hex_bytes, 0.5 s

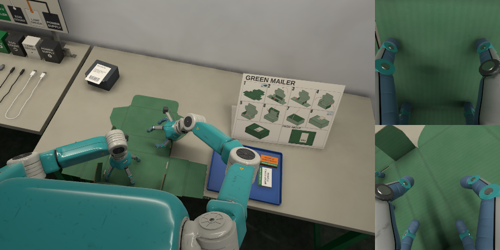R -56 1072 694, -65 73 22, 76 64 12, 88, tips 0 -51 123, 50 0 123, 0 51 123, -51 0 123. L -194 1120 547, 0 100 0, 79 0 61, 126, tips 0 72 123, 73 0 123, 0 -73 123, -73 0 123. Base. Camera 1983, 5 82 57, 100 -6 0

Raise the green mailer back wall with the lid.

6F76B5638AA9ADC7534CB8008008008008008008008008008008008008008008008008008001288008027F17FD80080C80080E7FD8078007F1800800800
